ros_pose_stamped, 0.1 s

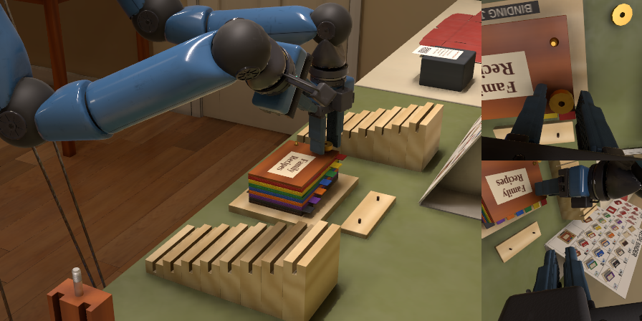R 590 -16 1068, 30 76 -58, 21 54 82, 10. L 603 173 910, 1 0 -100, 58 81 0, 35. Base. Camera 711 -1056 1476, -19 88 -44, 98 21 -1
right_pose: {position: {x: 0.5901, y: -0.0155, z: 1.0677}, orientation: {x: 0.166, y: 0.872, z: 0.452, w: 0.088}}
right_gripper: {position: 0.0100}
left_pose: {position: {x: 0.6028, y: 0.1729, z: 0.9102}, orientation: {x: 0.304, y: 0.953, z: 0.001, w: 0.003}}
left_gripper: {position: 0.0349}
base: {forward: 0.0000, left: 0.0000, turn_left: 0.000}

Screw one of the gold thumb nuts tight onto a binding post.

right_pose: {position: {x: 0.5899, y: -0.0155, z: 1.0678}, orientation: {x: 0.166, y: 0.872, z: 0.452, w: 0.088}}
left_pose: {position: {x: 0.6030, y: 0.1729, z: 0.9110}, orientation: {x: 0.056, y: 0.998, z: 0.002, w: 0.002}}
